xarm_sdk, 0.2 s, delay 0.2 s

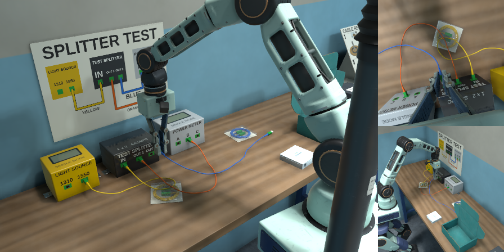R 517 209 88, -1 1 -100, -13 99 1, 8. Base. Camera -343 555 617, 79 -41 -45, -48 -88 -4
arm.set_servo_cartesian([517.4, 209.1, 88.5, 179.5, -0.3, -172.6])
arm.set_gripper_position(50)
base.move(0.0, 0.0, 0.0)

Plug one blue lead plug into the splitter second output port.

arm.set_servo_cartesian([540.3, 213.8, 56.4, 179.2, 0.1, -172.7])
arm.set_gripper_position(0)
